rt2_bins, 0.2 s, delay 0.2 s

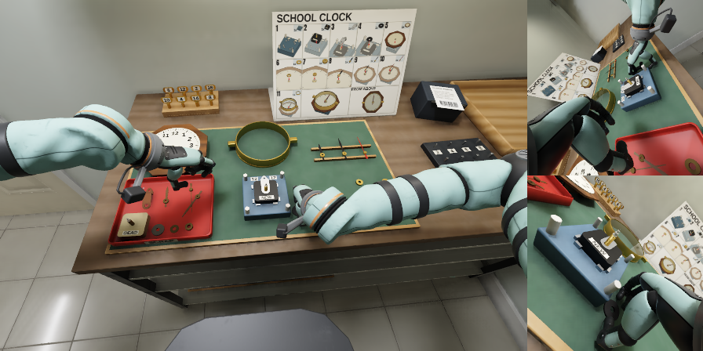R 401 -120 7, 1 0 -100, 100 1 1, 19, tips 13 18 90, 14 62 91, 5 37 63. L 437 110 109, 1 -1 -100, -51 86 -1, 18, tips 14 -18 90, 14 -61 91, 5 -37 62. Base. Head -5 46. Camera 147 -7 521, 58 -6 -81, -8 -100 1

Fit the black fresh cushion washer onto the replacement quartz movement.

0 128 128 128 128 128 128 214 129 130 129 127 127 128 128 128 128 128 128 128 128 128 128 197 128 128 128 128 128 128 128 128 128 128 128 128 128 128
